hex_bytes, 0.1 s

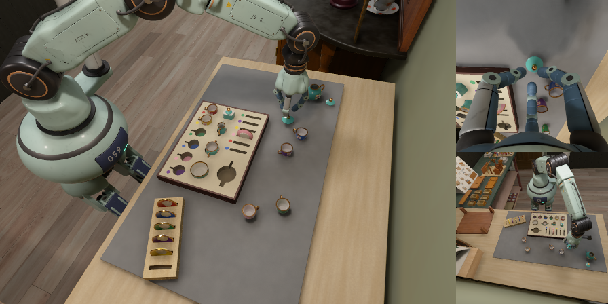R 137 613 613, -2 100 0, 64 1 -77, 23, tips 0 -20 147, 17 10 147, -17 10 146. Base. Camera 682, -7 80 60, 100 8 0

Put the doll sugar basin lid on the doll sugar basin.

80180683C80A7EB7EAD47800800800800800800800800800800800800
